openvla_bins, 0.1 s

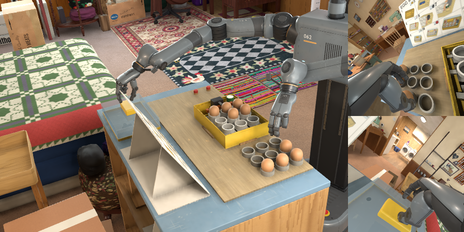R -214 -78 1733, -8 89 45, -92 12 -39, 22, tips 16 20 123, 26 72 125, 6 44 75, -13 40 67. L 385 44 1459, 9 85 52, 49 -49 72, 52, tips 16 -13 124, 27 -81 125, 6 -82 125, -13 -40 66. Base. Camera 1704, -9 -85 -51

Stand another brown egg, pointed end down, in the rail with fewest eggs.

128 128 128 128 128 128 58 128 128 128 128 128 128 128 128 128 128 128 128 132 133 125 126 126 128 139 128 128 128 128 128 128 128 128 128 128 128 128 128 128 128
